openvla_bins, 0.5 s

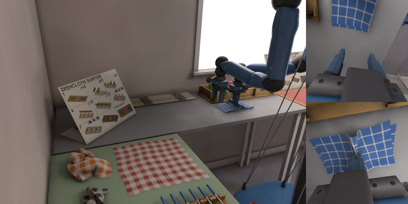R 537 3 1555, -1 93 38, 93 -13 34, 2. L 395 -19 1453, 0 93 38, 34 36 -87, 61. Base. Camera 629, 0 -93 -38

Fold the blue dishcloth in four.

128 114 123 128 128 128 0 128 128 128 128 128 128 166 128 128 128
